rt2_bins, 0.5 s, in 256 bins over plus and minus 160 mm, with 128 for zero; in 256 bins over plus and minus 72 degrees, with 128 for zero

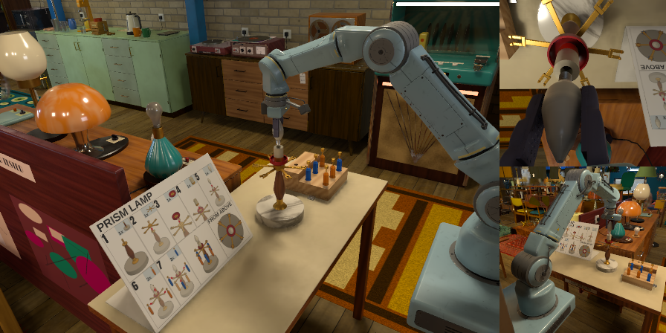R 660 -48 312, -1 5 -100, -24 97 5, 33. Camera 113 850 760, 52 -71 -47, -82 -56 -6

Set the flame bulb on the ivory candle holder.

0 128 128 116 129 128 128 144
